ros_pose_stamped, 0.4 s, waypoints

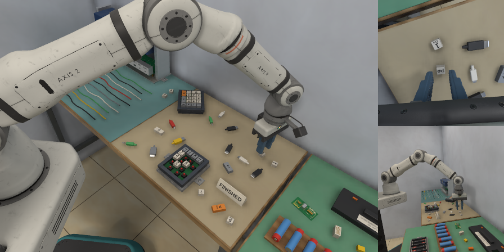R 318 -621 860, 0 1 -100, -66 75 0, 27. Base. Camera -259 -408 1479, 72 3 -69, 9 -100 4
pose: {position: {x: 0.3183, y: -0.6211, z: 0.8597}, orientation: {x: -0.352, y: 0.936, z: 0.003, w: 0.001}}
gripper: {position: 0.0272}
base: {forward: 0.0000, left: 0.0000, turn_left: 0.000}

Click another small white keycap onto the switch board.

pose: {position: {x: 0.3188, y: -0.6210, z: 0.8398}, orientation: {x: -0.352, y: 0.936, z: 0.003, w: 0.001}}
